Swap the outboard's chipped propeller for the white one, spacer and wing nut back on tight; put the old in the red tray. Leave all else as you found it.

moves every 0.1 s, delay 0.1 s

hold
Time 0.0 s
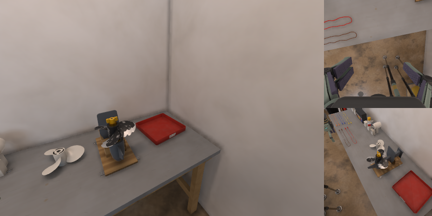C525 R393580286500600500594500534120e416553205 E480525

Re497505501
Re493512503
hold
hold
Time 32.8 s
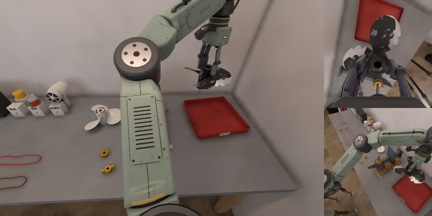C541 R546563379500600500543500410056e484536319 E509541

R538524519e538516510
R535527517e535516508
R532531515e531518507
R528533514e527519507
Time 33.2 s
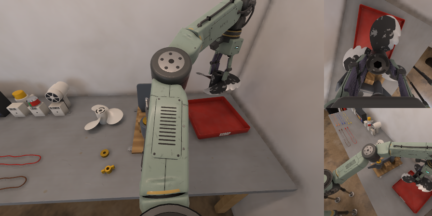C541 R563574387500600500543500410056e502542324 E509541

R524535512e522520506
R521537511e518520505
R517541509e512521506
R513542507e506521506
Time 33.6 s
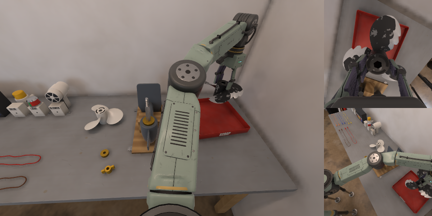C541 R573591392500600500543500410056e513550327 E509541

R510543504e500520506
R506540503e497519506
R503533502e497515505
R501525501e496512503
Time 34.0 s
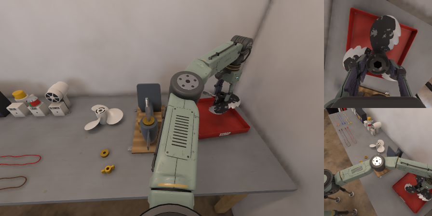C541 R577609393500600500543500410056e514560330 E509541

R500516500e496508502
R500510500e497505501
R500504499e499503501
Re499500500
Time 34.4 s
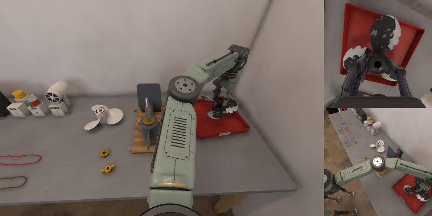C541 R577617394500600500543500410056e512564331 E509541

hold
hold
hold
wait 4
R495512500
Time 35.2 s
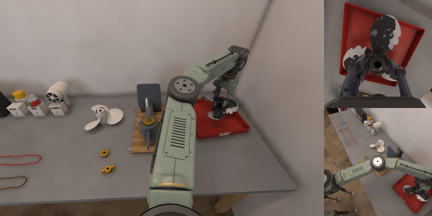C541 R577617394500600500543500410056e512564331 E509541

R492525500
R493528501
R498523500500500500520e497508502
R500512499
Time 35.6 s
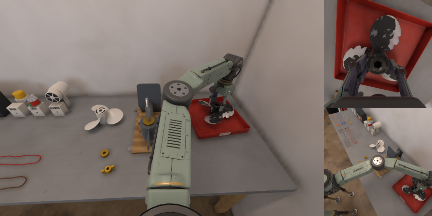C541 R575626394500600500543500410056e509568332 E509541

R500502499
hold
hold
hold
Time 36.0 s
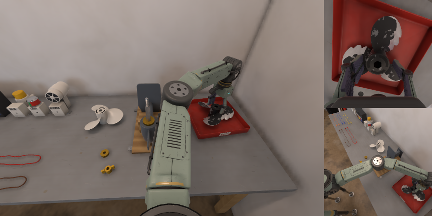C541 R575629394500600500543500410076e508569333 E509541

hold
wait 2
R500489500
R499476500500500500504
R497463500
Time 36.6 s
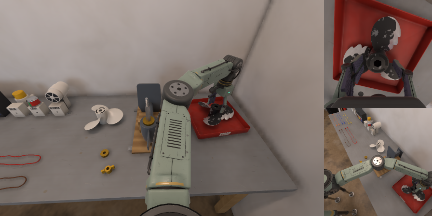C541 R575626394500600500543500410076e508568332 E509541

R493456500
R486451500e496475495
R478451500e489474494
R469455499e481476495
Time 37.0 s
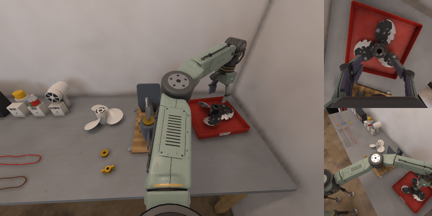C541 R570606394500600501543501410080e507560331 E509541

R463460499499500500500e475479494
R458464499
R454468499
R452473499
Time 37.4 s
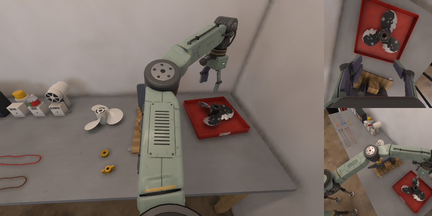C541 R554589393500600500543500410080e497551328 E509541

R450475498e466486489
R448478498e466486487
R447481498e467489487
R448484499e469493487
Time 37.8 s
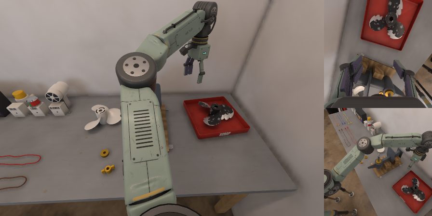C541 R535580393500600500543500410080e482545324 E509541

R446485499e470494487
R445487498e471495487
R446489498e474496487
R447490499e477497487
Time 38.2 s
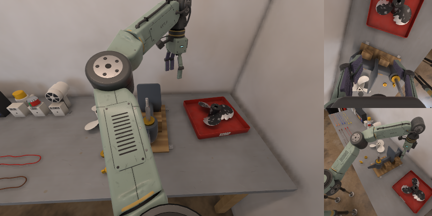C541 R508573392500600500543500410080e468542318 E509541

R445491499e478498487
R444492499e479499487
R445494498e481499488
R444496498e482500489
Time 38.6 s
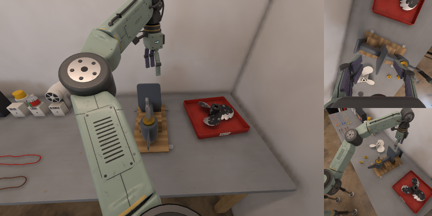C541 R485569392500600500543500410080e458541313 E509541

R445498499e485502490
R445501499e486503491
R445504498e487504492
R444508498e487506494
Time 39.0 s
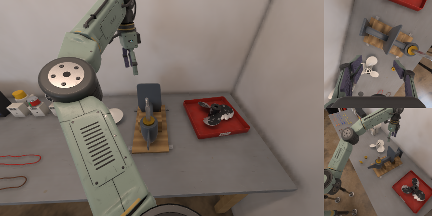C541 R461569391501600500543500410080e451542308 E509541

R446512498e489508496
R446518499e489510496
R450523499
R453530499
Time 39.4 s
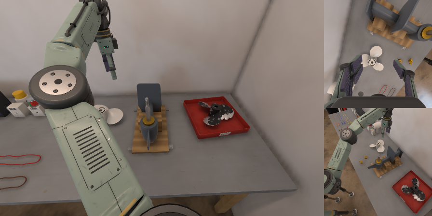C541 R438575390501600500543499410080e446545306 E509541

R460536499
R467542499
R473547499e482521493
R480551500e483522492
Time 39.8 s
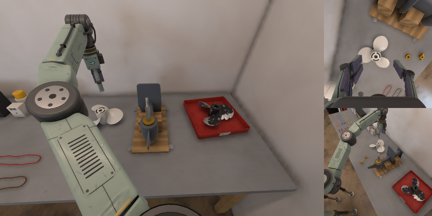C541 R421592390500600500543499410080e440553305 E509541

R487551500e484523492
R492545500e487522493
R497536500e491516496
R499524500
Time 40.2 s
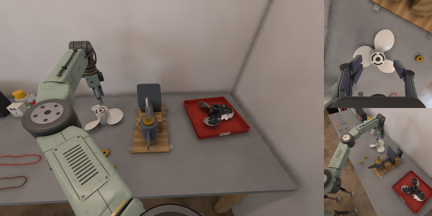C541 R416612390500600500543500410080e433563302 E509541

R500514500
R500505500
hold
hold
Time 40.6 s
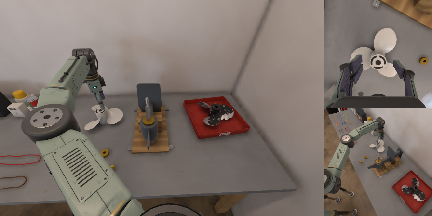C541 R416617390500600500543500410080e432566301 E509541

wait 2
R493506496500500500494
R487513493
R488517494
R494517497
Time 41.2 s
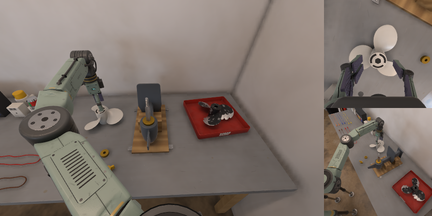C541 R413620388500600500543500410075e430568300 E509541

R498516499
R500514500
R500513500
R500511500500500500474
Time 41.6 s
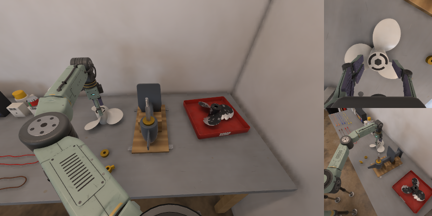C541 R411627387500600500543500410074e429572299 E509541

R500506500
hold
hold
hold
